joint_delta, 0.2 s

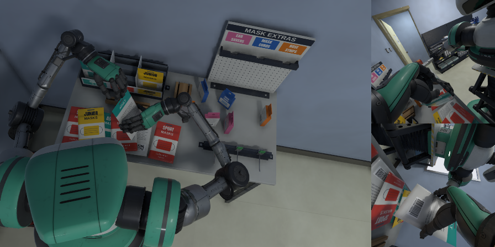R joints 57 50 -52 105 134 -77 -140, 403 -38 978, 19 85 -50, -95 28 11, 96, tips 15 -14 122, 21 107 124, 4 107 124, -13 107 121, -28 101 103. L joints 71 21 -31 88 118 -102 -30, 406 22 1126, -41 -28 -87, 24 89 -40, 21, tips 15 -29 124, 21 -65 125, 4 -65 125, -12 -65 121, -28 -67 109. Torso joints 232. Base. Camera -65 -170 2043, 41 -7 -91, 12 -98 13

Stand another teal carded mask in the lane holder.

R500463514470510463429495t499525505i499488504m501494501r501496501 L500500500500500500500499t500500500i500500500m500500500r500500500l500500500 B500500500
